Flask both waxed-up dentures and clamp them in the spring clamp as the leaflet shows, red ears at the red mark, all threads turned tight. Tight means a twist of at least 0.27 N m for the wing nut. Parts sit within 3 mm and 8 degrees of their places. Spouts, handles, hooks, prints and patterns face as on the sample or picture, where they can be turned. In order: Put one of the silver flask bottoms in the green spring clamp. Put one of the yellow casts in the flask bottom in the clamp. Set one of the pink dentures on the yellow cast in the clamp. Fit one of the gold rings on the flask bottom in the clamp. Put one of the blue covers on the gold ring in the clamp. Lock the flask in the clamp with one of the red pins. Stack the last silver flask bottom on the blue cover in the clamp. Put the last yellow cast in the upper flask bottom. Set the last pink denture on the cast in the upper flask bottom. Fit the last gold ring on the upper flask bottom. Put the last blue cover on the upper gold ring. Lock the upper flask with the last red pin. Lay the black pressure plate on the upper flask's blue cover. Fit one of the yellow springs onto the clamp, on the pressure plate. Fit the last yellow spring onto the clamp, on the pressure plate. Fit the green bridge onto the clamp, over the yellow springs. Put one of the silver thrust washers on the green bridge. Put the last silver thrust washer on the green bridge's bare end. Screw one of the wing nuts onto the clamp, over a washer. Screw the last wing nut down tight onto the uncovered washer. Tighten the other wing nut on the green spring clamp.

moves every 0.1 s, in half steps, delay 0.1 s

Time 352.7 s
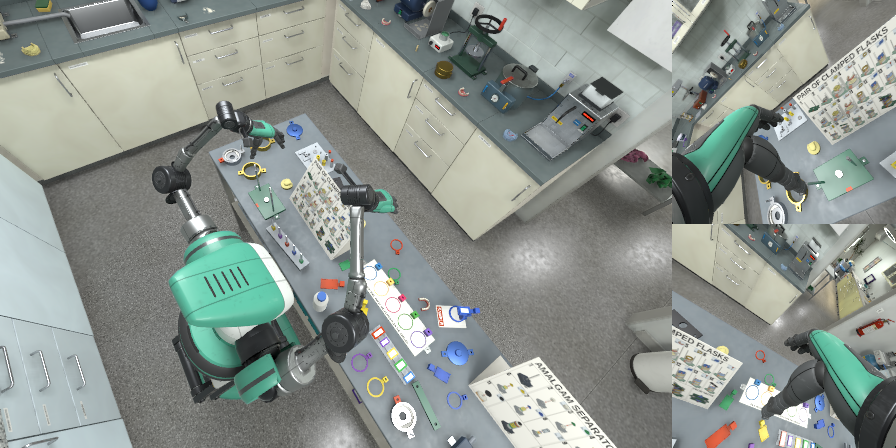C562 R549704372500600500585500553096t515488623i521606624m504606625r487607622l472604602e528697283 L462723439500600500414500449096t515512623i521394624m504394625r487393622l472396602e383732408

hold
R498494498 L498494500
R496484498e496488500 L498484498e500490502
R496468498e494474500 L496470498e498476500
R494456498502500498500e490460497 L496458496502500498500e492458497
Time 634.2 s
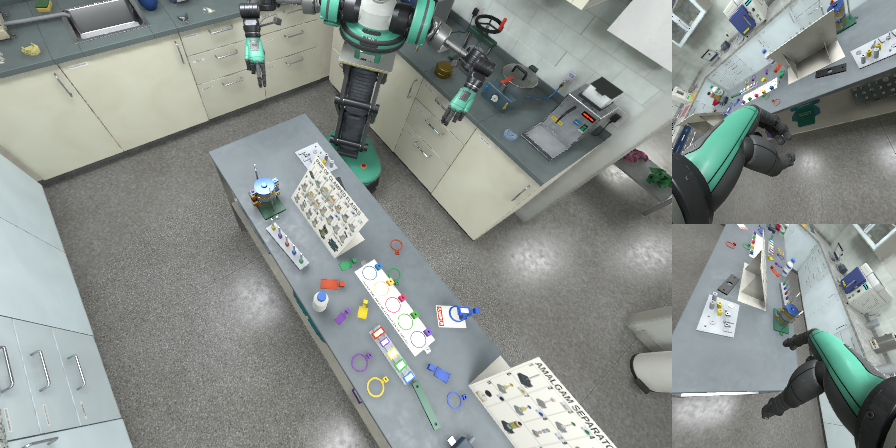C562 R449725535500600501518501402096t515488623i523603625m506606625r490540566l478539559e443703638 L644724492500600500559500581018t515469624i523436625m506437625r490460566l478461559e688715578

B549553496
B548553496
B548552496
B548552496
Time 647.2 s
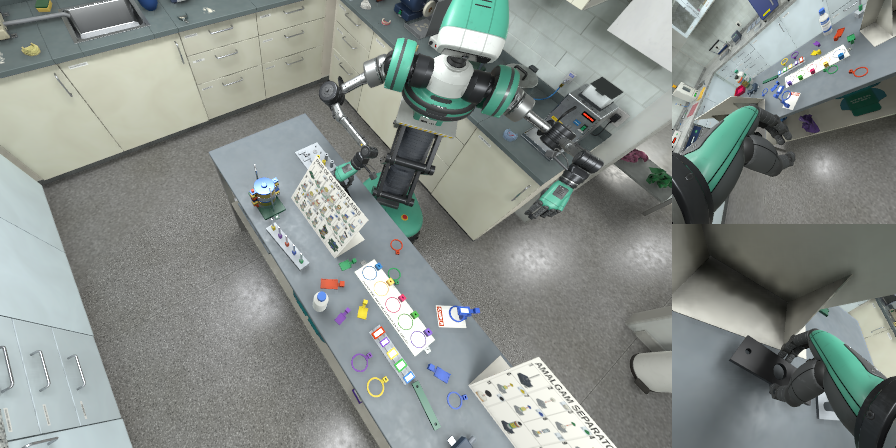C562 R538791454500600500406500467041t515518624i524574625m507574625r490541557l478541551e519737537 L702724393500600500562500578018t515469624i523436625m506437625r490460566l478461559e750715477

R509390515500498500500r500501499e480464495
R507382516500496500500
R501378516500492500500
R493378512502486500500
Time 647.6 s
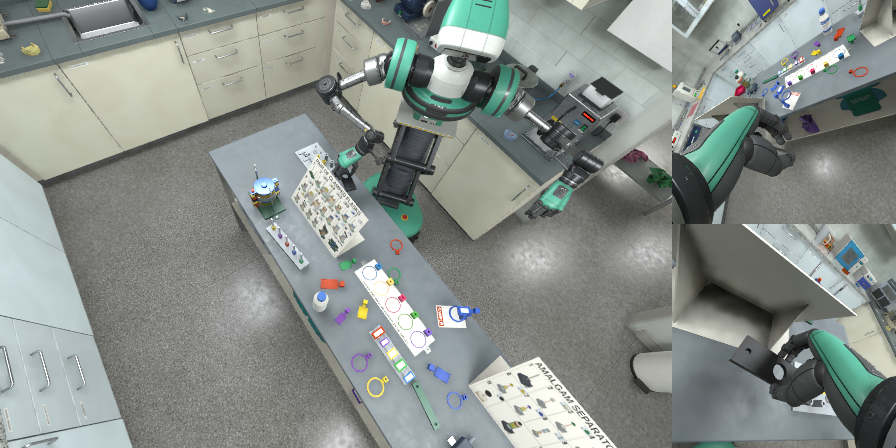C562 R539771456500600500406500465041t515518624i524574625m507574625r490542556l478542551e516732537 L702724393500600500562500578018t515469624i523436625m506437625r490460566l478461559e750715477

R484378507502480500500e474438504
R472380502500476500500e469418516
R452390497500474500500
R433404490500476500500
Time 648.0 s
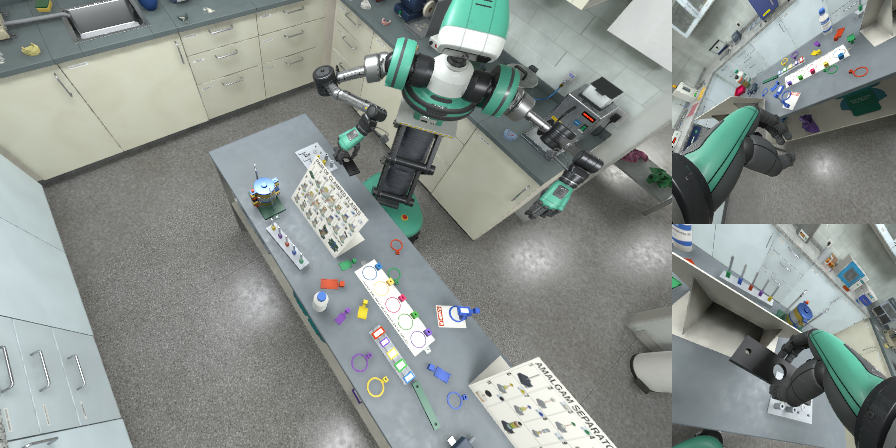C562 R536746458500600500411500454041t515518624i524574625m507574625r490542556l478542551e511719538 L702724393500600500562500578018t515469624i523436625m506437625r490460566l478461559e750715477

R409434478500484500500
R394462469498492500500
R384486466
R382494464
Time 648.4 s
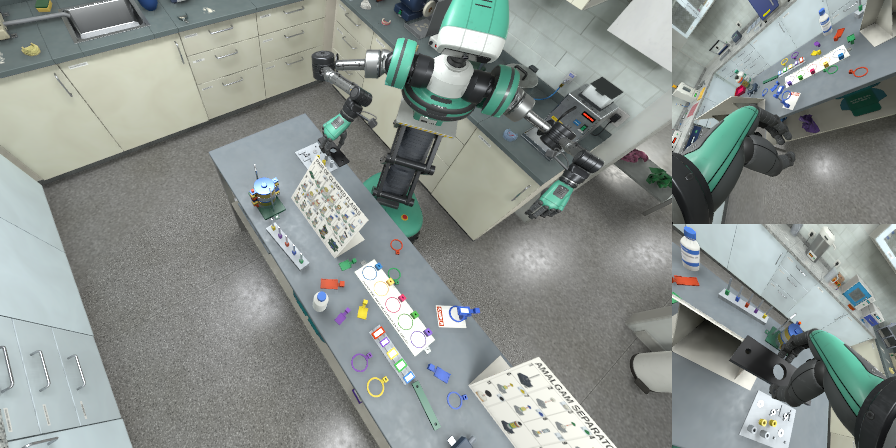C562 R519732454500600500418500443041t515518624i524574625m507574625r490542556l478542551e509708545 L702724393500600500562500578018t515469624i523436625m506437625r490460566l478461559e750715477

R380502462
R382504462
R382510462
R382512462
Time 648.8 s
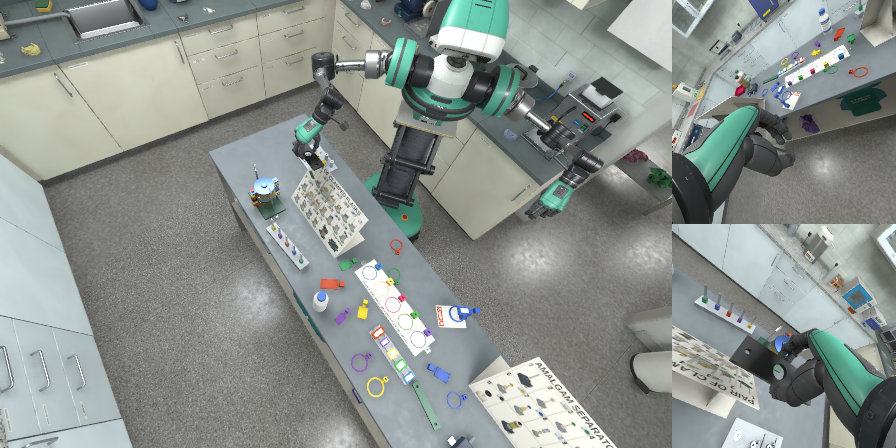C562 R492732446501600500418501443041t515518624i524574625m507574625r490542556l478542551e509711540 L702724393500600500562500578018t515469624i523436625m506437625r490460566l478461559e750715477

R382518462
R384522462
R392532463
R406540466
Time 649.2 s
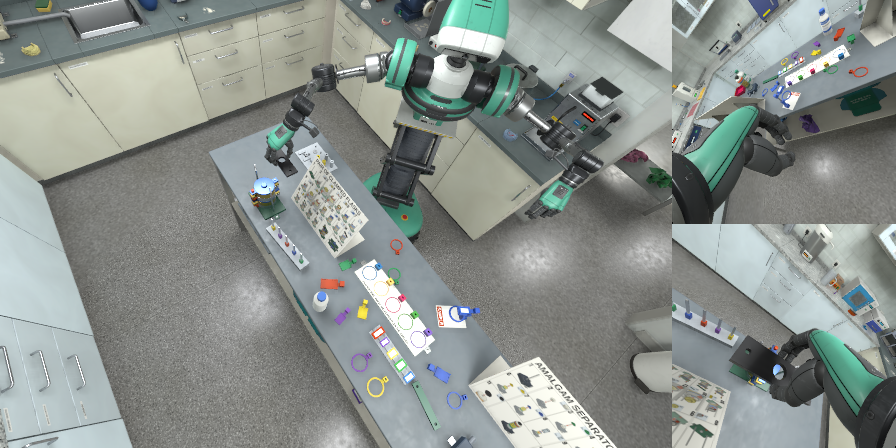C562 R471735439501600500418501442041t515518624i524574625m507574625r490542556l478542551e510715531 L702724393500600500562500578018t515469624i523436625m506437625r490460566l478461559e750715477

R431550476
R457554485
R478546493
R494532496
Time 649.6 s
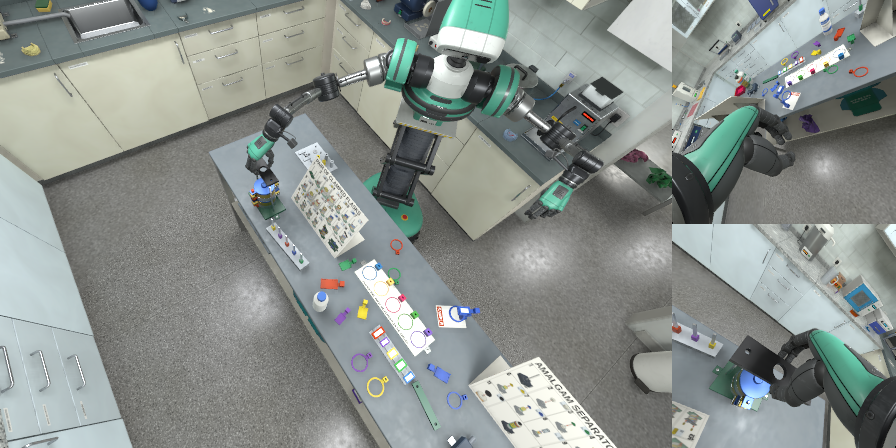C562 R455745433501600500418501442041t515518624i524574625m507574625r490542556l478542551e513717521 L701724393500600500562500578018t515469624i523436625m506437625r490460566l478461559e750715477

R500516498
R502506500500500502500
hold
hold
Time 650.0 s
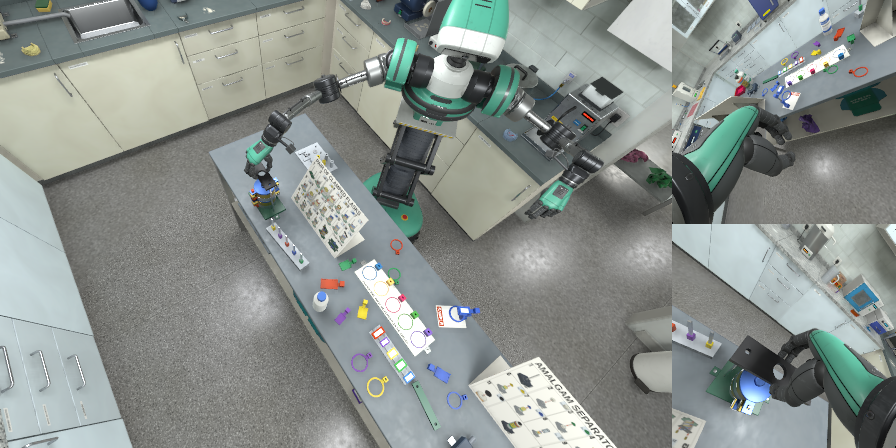C562 R455749433500600500418500442041t515518624i524574625m507574625r490542556l478542551e513718521 L702724393500600500562500578018t515469624i523436625m506437625r490460566l478461559e750715477

hold
R500502500
R500506500502500500500
R500510500
R500510502502502502500
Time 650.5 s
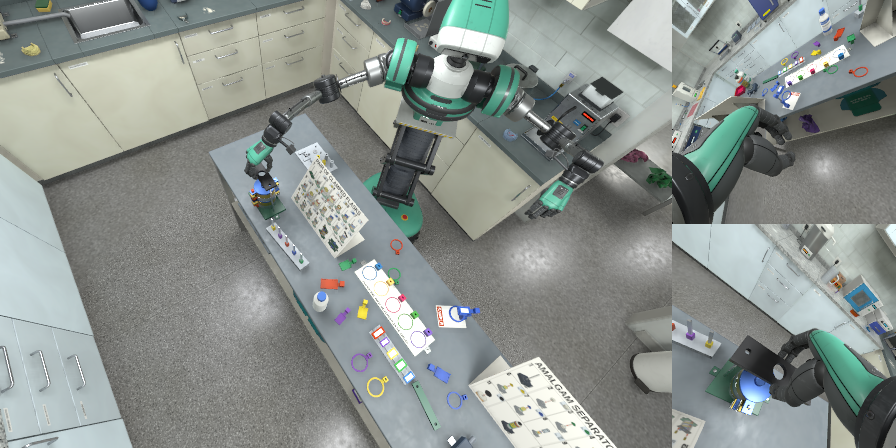C562 R454750433500600501418500443041t515518624i524574625m507574625r490542556l478542551e514718521 L702724393500600500562500578018t515469624i523436625m506437625r490460566l478461559e750715477

R500510502502502502500
R500510502
R500512500
R500512500
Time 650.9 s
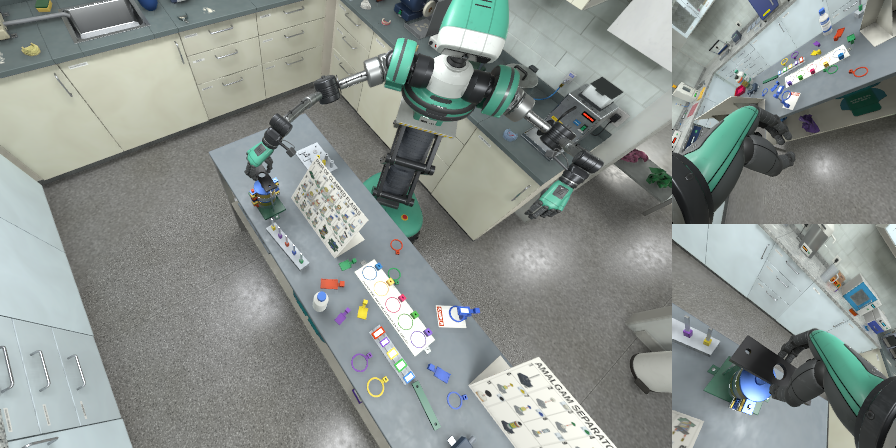C562 R454752433499600502418500443041t515518624i524574625m507574625r490542556l478542551e514719521 L702724393500600500562500578018t515469624i523436625m506437625r490460566l478461559e750715477

R500510500
R500510500
R500510500
R500510502
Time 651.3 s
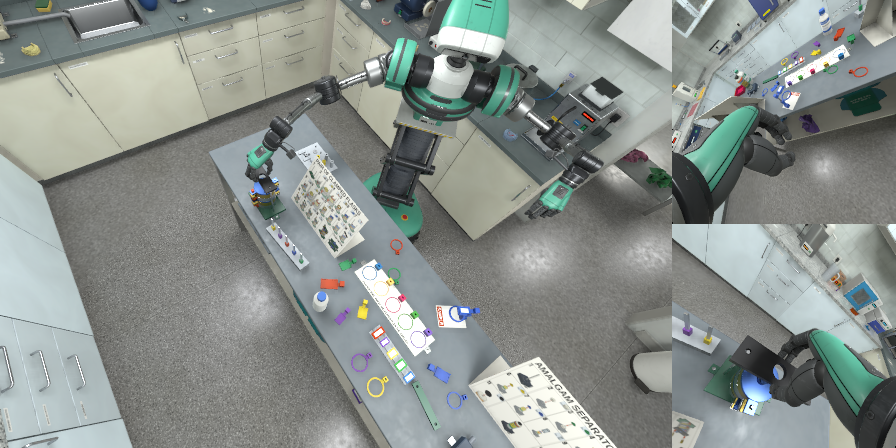C562 R454755433499600502418500443041t515518624i524574625m507574625r490542556l478542551e514720521 L702724393500600500562500578018t515469624i523436625m506437625r490460566l478461559e750715477

R500510502
R500510500
R502510500
R502510500
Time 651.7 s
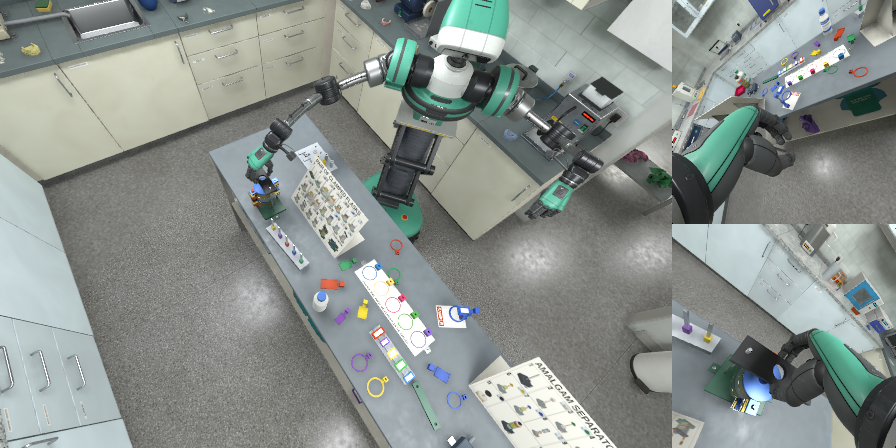C562 R454757433499600502418500443041t515518624i524574625m507574625r490542556l478542551e514721521 L702724393500600500562500578018t515469624i523436625m506437625r490460566l478461559e750715477

R500510500
R500510500
R500510500
R500510500
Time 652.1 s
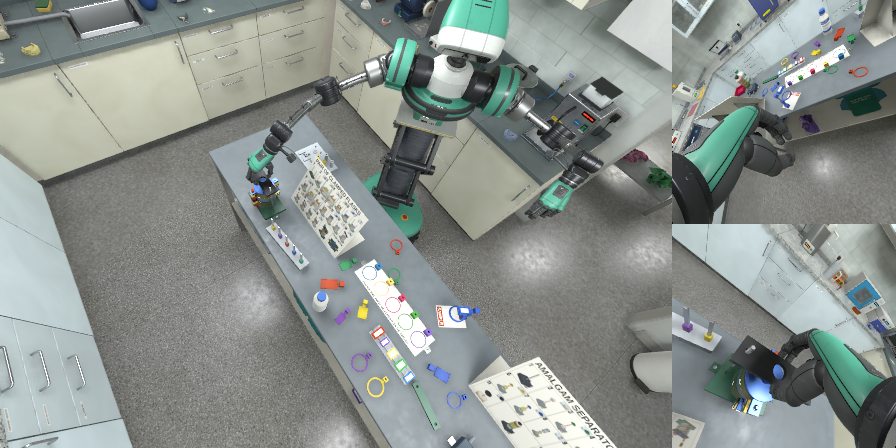C562 R454759433499600502418500443041t515518624i524574625m507574625r490542556l478542551e514722521 L702724393500600500562500578018t515469624i523436625m506437625r490460566l478461559e750715477

R500510502
R500498500
hold
hold
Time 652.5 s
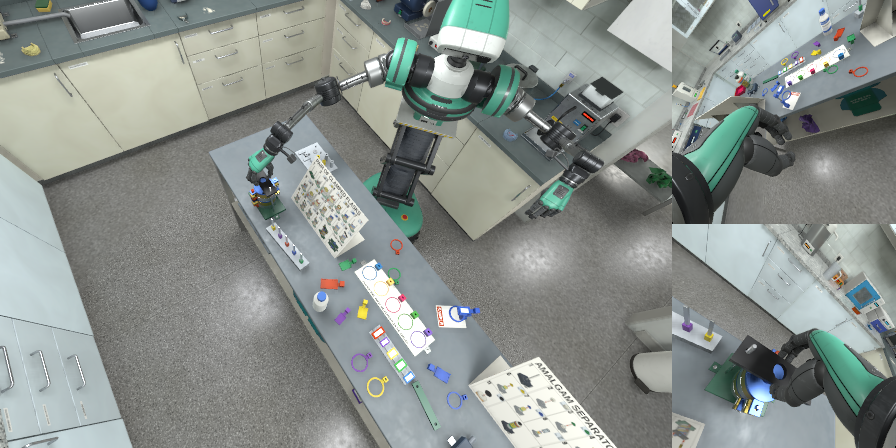C562 R454760433499600502418500443041t515518624i524574625m507574625r490542556l478542551e515722521 L702724393500600500562500578018t515469624i523436625m506437625r490460566l478461559e750715477

hold
hold
hold
R500498502t503526494i498488498r500501500
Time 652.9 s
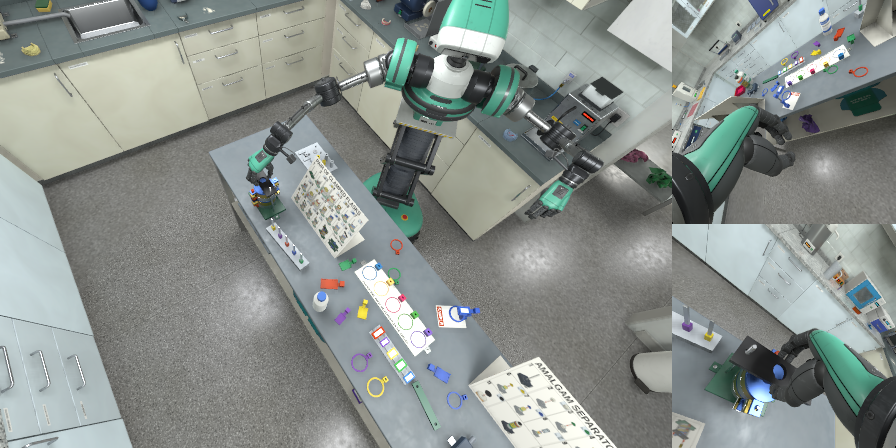C562 R454760433499600502418500443041t515518624i524574625m507574625r490542556l478542551e515722521 L702724393500600500562500578018t515469624i523436625m506437625r490460566l478461559e750715477

hold
R500498504498500498500
R502498504
hold
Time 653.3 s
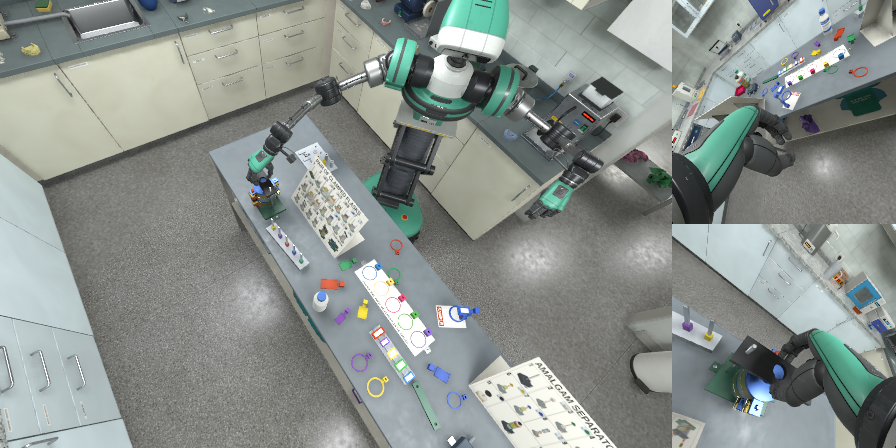C562 R454760434500600501418500443041t515518624i523574625m506574625r490543556l478542551e514722522 L702724393500600500562500578018t515469624i523436625m506437625r490460566l478461559e750715477

R502500502
R498500502
R498498500
R498498498
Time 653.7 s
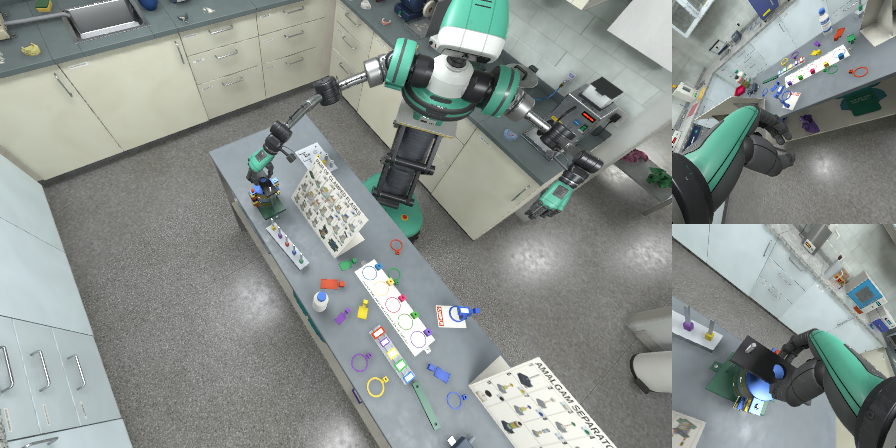C562 R454760434500600501418500443041t516518624i523574625m506574625r490543556l478542551e514722522 L702724393500600500562500578018t515469624i523436625m506437625r490460566l478461559e750715477

hold
R500498498
R502498498500502500500
R504498500
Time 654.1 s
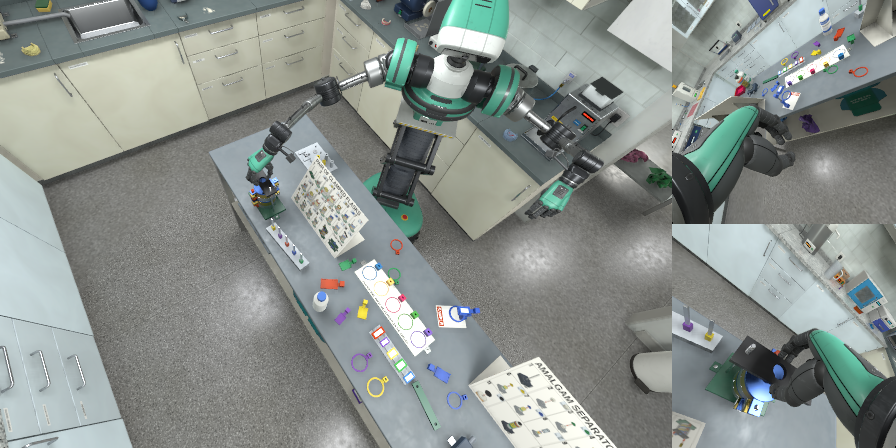C562 R454760434500600501418501443041t515518624i523574625m506574625r490543556l478542551e515722522 L702724393500600500562500578018t515469624i523436625m506437625r490460566l478461559e750715477

R504498502
R502500504
R500504502
R500508500t503525494m499487496
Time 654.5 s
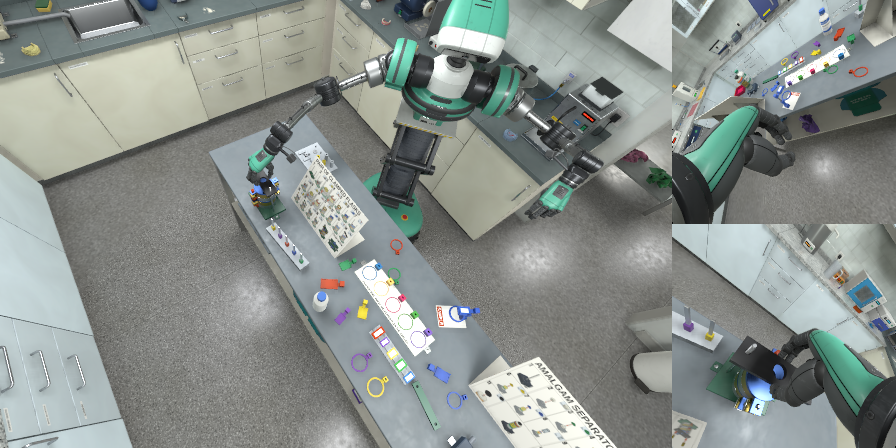C562 R454761434500600501417500444041t515518624i523574625m506574625r490543556l478542551e514722522 L701724393500600500562500578018t515469624i523436625m506437625r490460566l478461559e750715477

R500510500
R500510500
R500510500
R500512500
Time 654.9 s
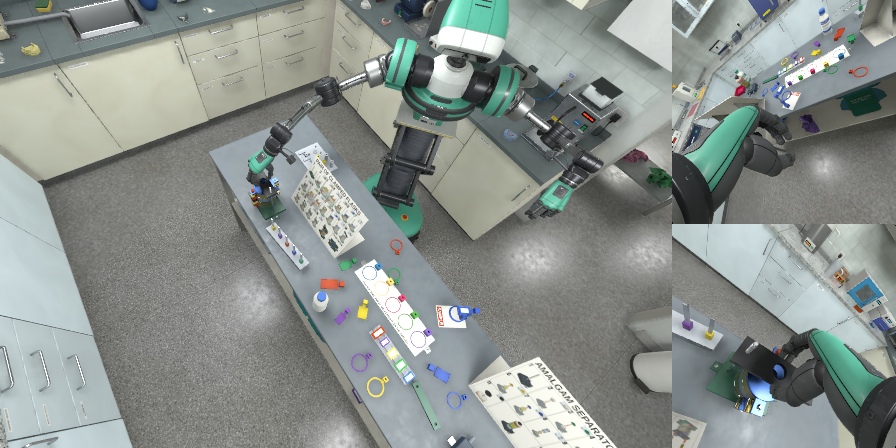C562 R454763434500600501417501444041t515518624i523574625m506574625r490543556l478542551e515723522 L702724393500600500562500578018t515469624i523436625m506437625r490460566l478461559e750715477

R500512502
R500510502
R500510500
R500510500
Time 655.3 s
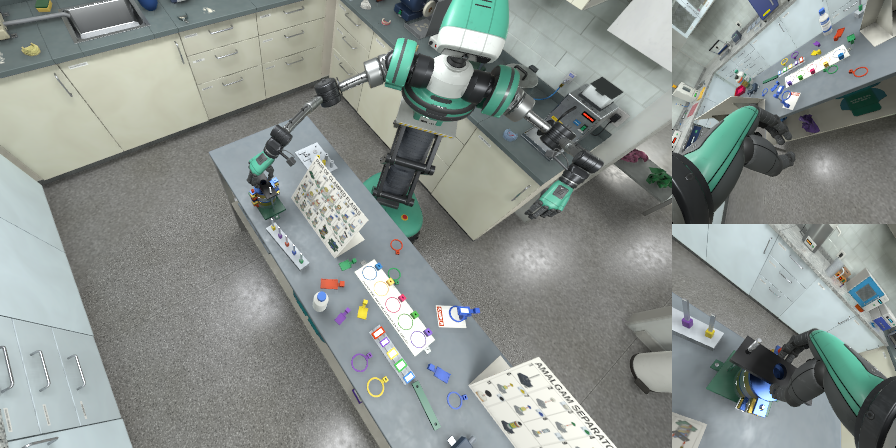C562 R454765434500600501417501444041t515518624i523574625m506574625r490543556l478542551e515723522 L702724393500600500562500578018t515469624i523436625m506437625r490460566l478461559e750715477

R500510500
R500510500
R500512500
R500512500
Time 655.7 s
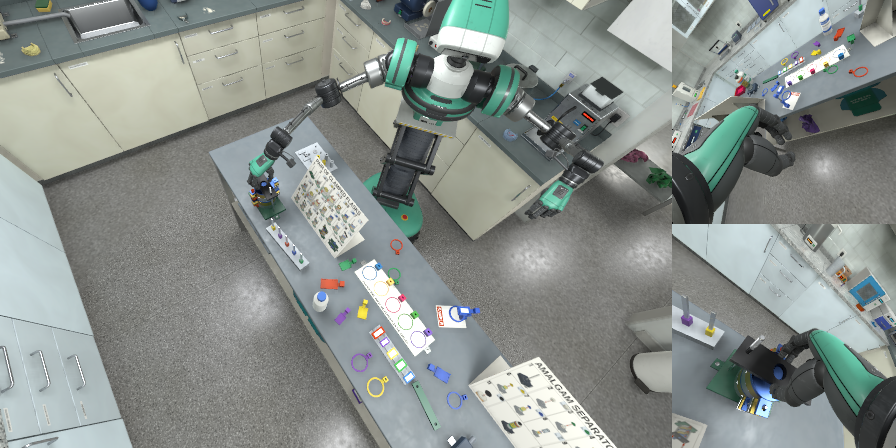C562 R454768434500600501417501444041t515518624i523574625m506574625r490543556l478542551e515724522 L702724393500600500562500578018t515469624i523436625m506437625r490460566l478461559e750715477

R500508500
hold
hold
Rt502519496i500491498m500490497
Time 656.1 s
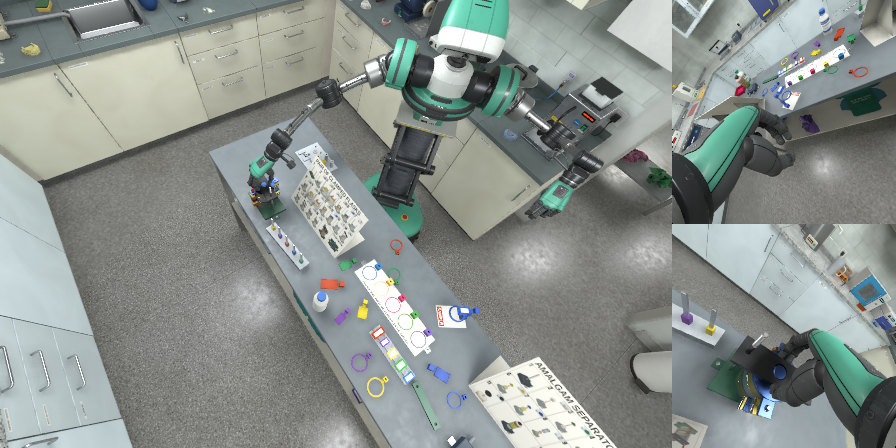C562 R454769434500600501417501444042t515517624i524575625m506574625r490543556l478542551e516725522 L702724393500600500562500578018t515469624i523436625m506437625r490460566l478461559e750715477

Rt501507499i500497499m500497499
Rt500499500i500501500m500501500
Rt500499500m500501500
Rt500499500i500502500m500502500
Rt500498500i500502500m500502500
Rt500495500i500505500m500505500r500499501l500499501
Rt500496500r500500503
Rt500499500r500498506l500499504
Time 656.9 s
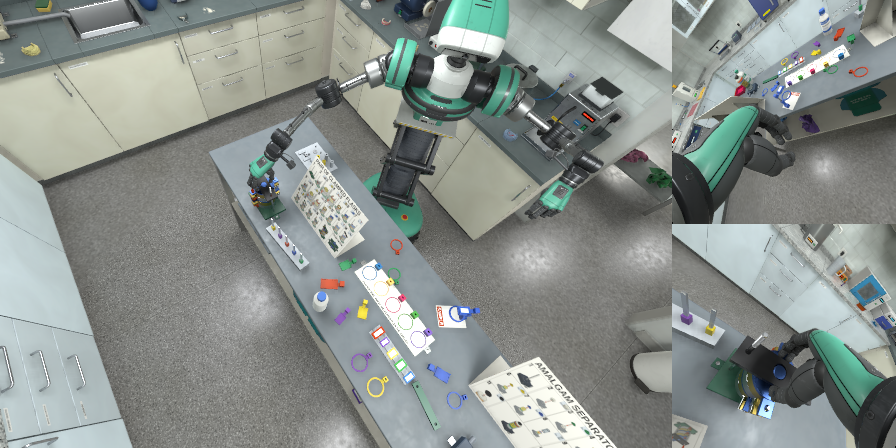C562 R454769434500600501417501444050t515514624i524578625m506578625r490543556l478541551e516725522 L702724393500600500562500578018t515469624i523436625m506437625r490460566l478461559e750715477

Rr500499503
Rr500497504l501499506
Rr500498503
R500496502r500499503l501499504
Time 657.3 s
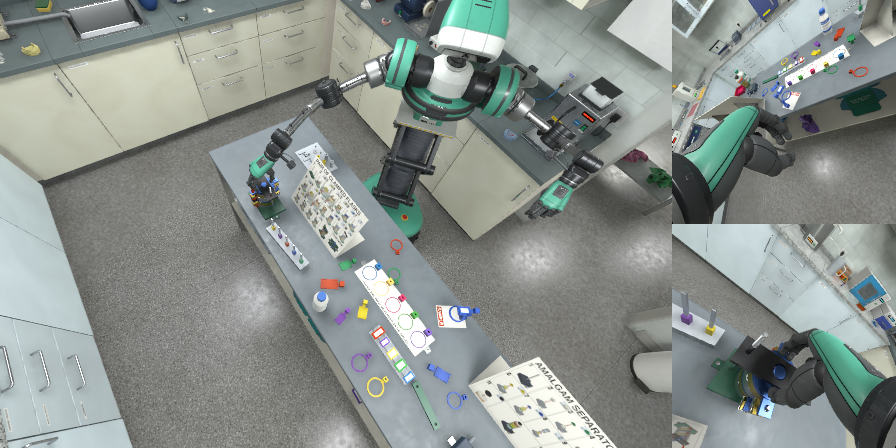C562 R454769434500600501417501444054t515512624i524581625m506581625r490540562l478540557e516725522 L702724393500600500562500578018t515469624i523436625m506437625r490460566l478461559e750715477

R502480504500496500500r500500502
R505462508500490500500t500503500i500497500m500497500r500501502
R516458527500470500500t500509500i500492500m500491500
R527466548500448500500t500512500i500488500m500488500
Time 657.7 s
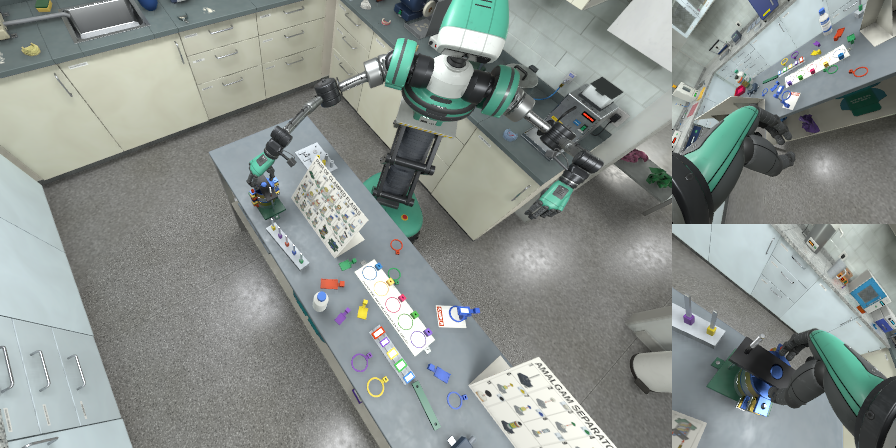C562 R455766434500600501419500441052t515513624i524581625m506581625r490540565l479539559e515724523 L702724393500600500562500578018t515469624i523436625m506437625r490460566l478461559e750715477

R534484562500434500500t500507500i500492500m500493500
R538500567500426498500t501506499i500497499m500497499
R542512569500424498500t501500500i500498500m500498500
R544514569500428498500t500499500i500499500m500499500e491430578
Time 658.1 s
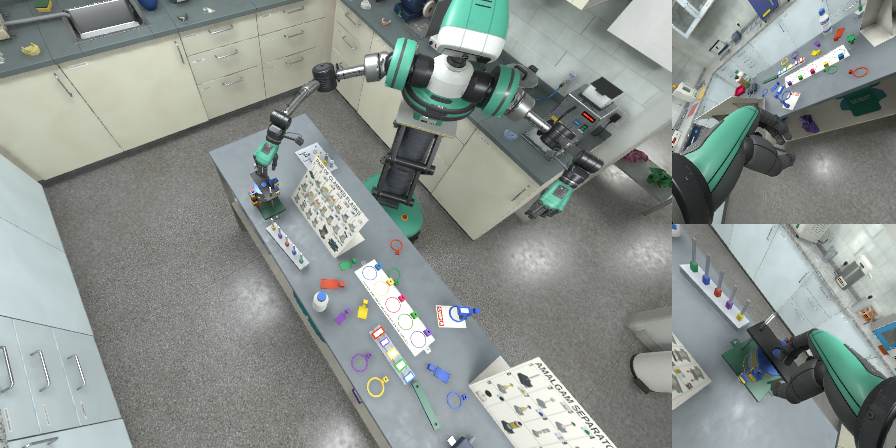C562 R462762448499600501457501410030t515524624i524570625m506570625r490540566l479539559e510715546 L702724393500600500562500578018t515469624i523436625m506437625r490460566l478461559e750715477

R545516553500448498500t500508499i500495500m500495499r500500499l500500499e491402554
R542518539500468498500t499501500i500498500m500498500r500500501l500500501e494380530
R538522537500482498500t500504500i500498500m500498500r499500500l500501500e501388512
R533522540500486498500t500498501i500501501m500501501r500500501l500500501e507412510
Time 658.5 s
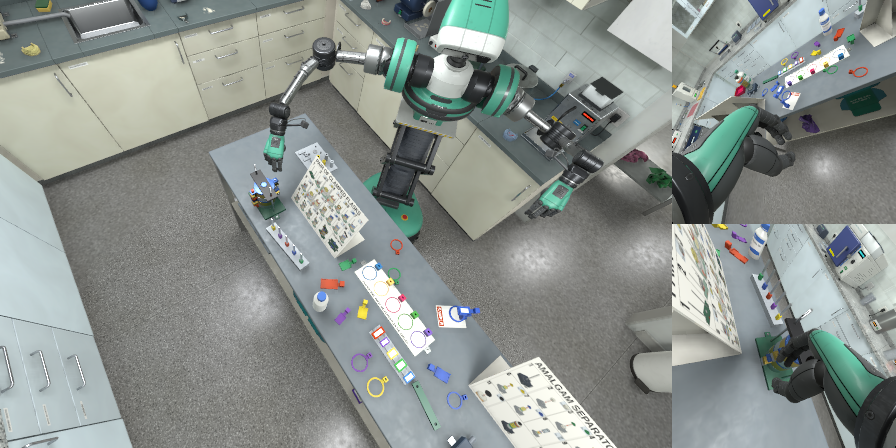C562 R470766457499600501487501401023t515528624i524566625m506566625r490540566l479539559e509699553 L702724393500600500562500578018t515469624i523436625m506437625r490460566l478461559e750715477

R537524542500486498500i500501500
R561538556500486498500t500499500
R584544570500486498500
R603542579500478500500
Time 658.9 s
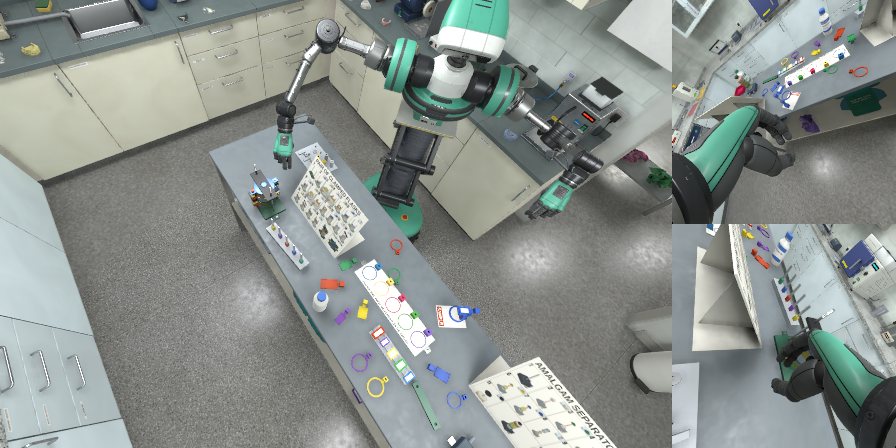C562 R482773468500600501499501400026t515526624i524567625m506567626r490540566l479539560e512681558 L701724393500600500562500578018t515469624i523436625m506437625r490460566l478461559e750715477

R611532579500468500500
R611526575502462498500l500500499
R608524569502460498500
R591530556502464498500
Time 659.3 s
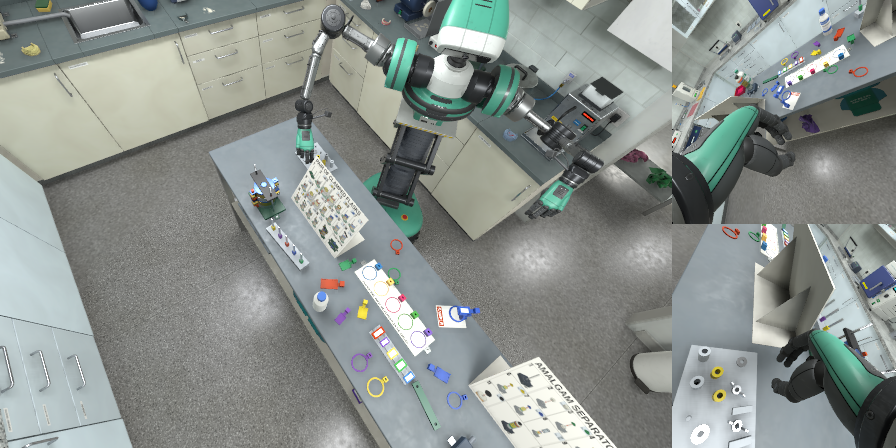C562 R504779484500600501522501402026t515526624i524567625m506567626r490540566l478539560e517676568 L702724393500600500562500578018t515469624i523436625m506437625r490460566l478461559e750715477

R567534542502472498500
R539536525502482498500
R517530511
R506518504
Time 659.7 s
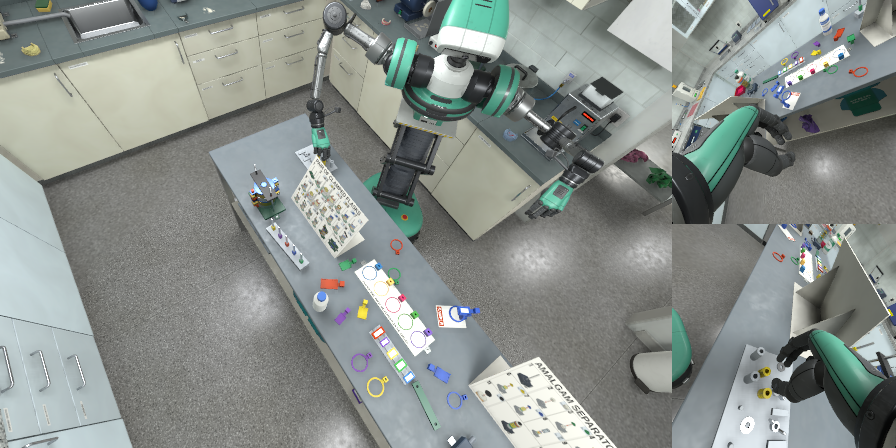C562 R516785491500600501538501407026t515526624i524567625m506567626r490540566l478539559e517679570 L702724393500600500562500578018t515469624i523436625m506437625r490460566l478461559e750715477

hold
hold
R500498500500498500500
hold
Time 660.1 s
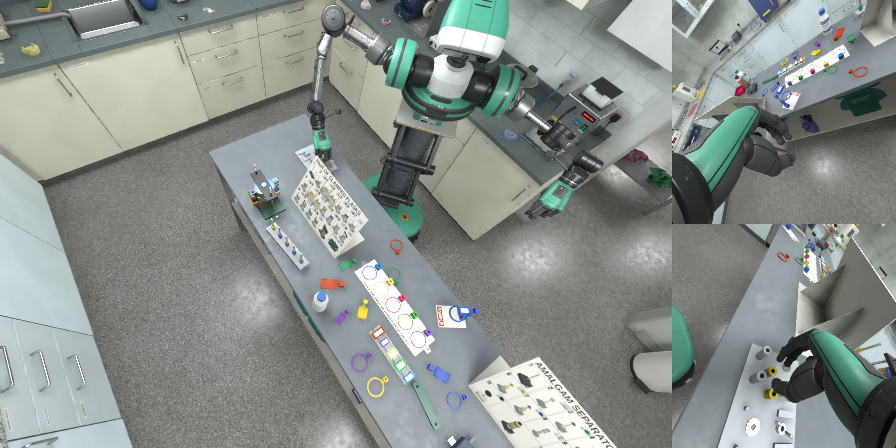C562 R517787492501600501538501408026t515526624i524567625m506567626r490540566l478539559e516679570 L702724393500600500562500578018t515469624i523436625m506437625r490460566l478461559e750715477

hold
R500512494
R503522490498502498500
R503530492
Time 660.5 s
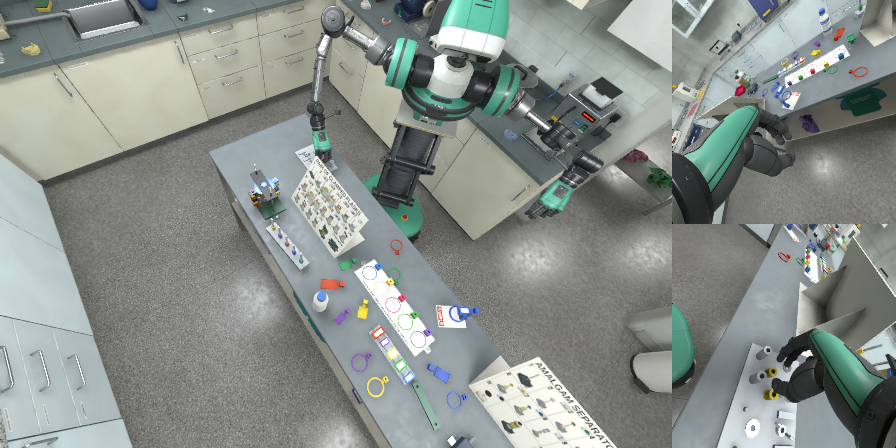C562 R517788491501600501539501408026t515526624i524567625m506567626r490540566l478539559e516680570 L702724393500600500562500578018t515469624i523436625m506437625r490460566l478461559e750715477

R500532498500500500500
R500530500
R500524502
hold
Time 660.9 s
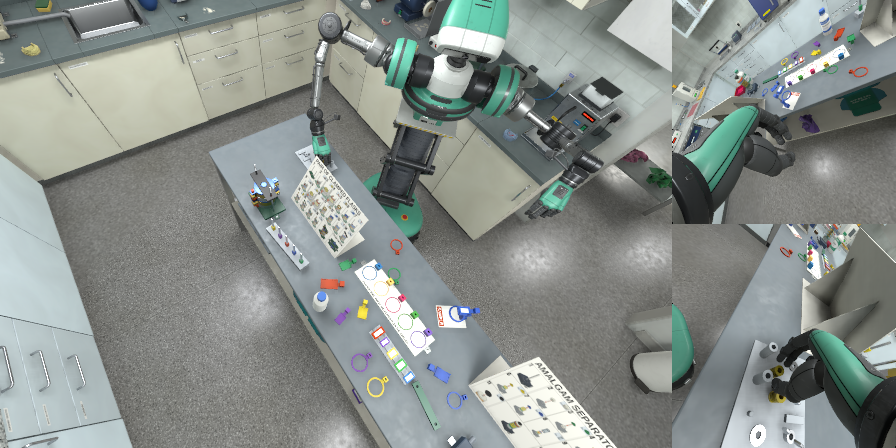C562 R517795490501600501539500408026t515526624i524567625m506567626r490540566l478539559e514685567 L702724393500600500562500578018t515469624i523436625m506437625r490460566l478461559e750715477

hold
R500500500
R500500500t500505500i500496500m500495500
hold
Ri500496500m500494500
